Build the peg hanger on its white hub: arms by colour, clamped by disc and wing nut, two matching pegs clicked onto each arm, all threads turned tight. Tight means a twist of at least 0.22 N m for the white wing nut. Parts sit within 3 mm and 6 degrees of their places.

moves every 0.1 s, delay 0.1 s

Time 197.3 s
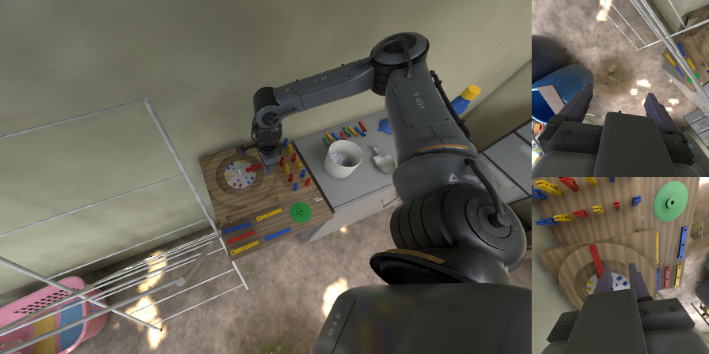C562 R503669344500600500537500407032e568568349 L433574203500600500558500582094e443508129 E445562

R492523439
R487528442500499500500e457514499
R482531444e448516496
R478534448
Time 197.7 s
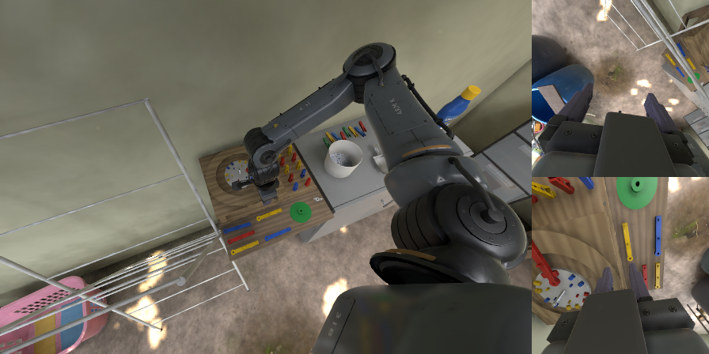C562 R499680317500600501538501407032e557573349 L433574203500600500558500582094e443508129 E445562

R475535453
R472535460
R473533470
R477529482
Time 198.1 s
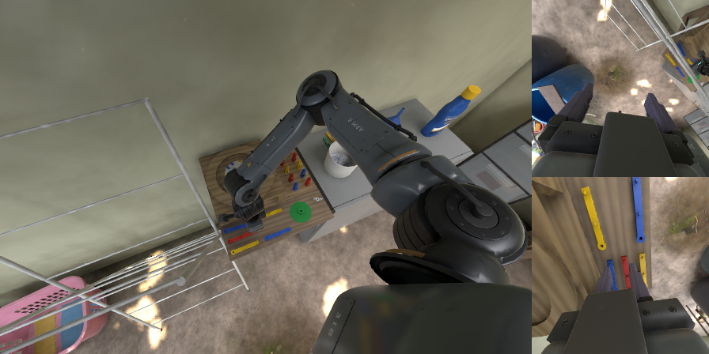C562 R488695298500600500538500407032e533584343 L433574203500600500558500582094e443508129 E445562

R484522492
R492515498
R497508500
hold
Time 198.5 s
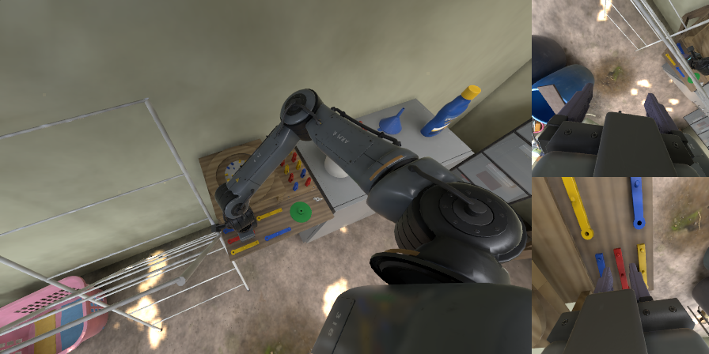C562 R482704294500600500538500407032e525592338 L433574203500600500558500582094e443508129 E445562

hold
hold
hold
R500510500
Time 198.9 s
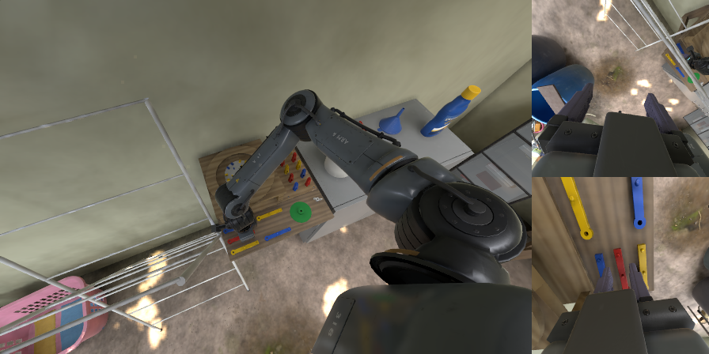C562 R482704294500600500538500407032e524592338 L433574203500600500558500582094e443508129 E445562

R499519500
R500517499
R500509500500500500468
hold
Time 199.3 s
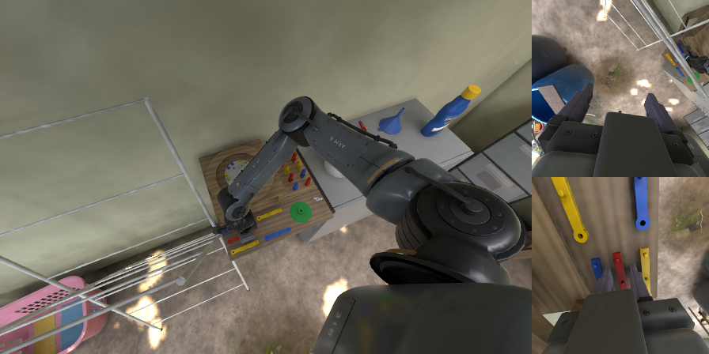C562 R482711294500600500538500407032e524596336 L433574203500600500558500582094e443508129 E445562

R500501500
hold
hold
hold
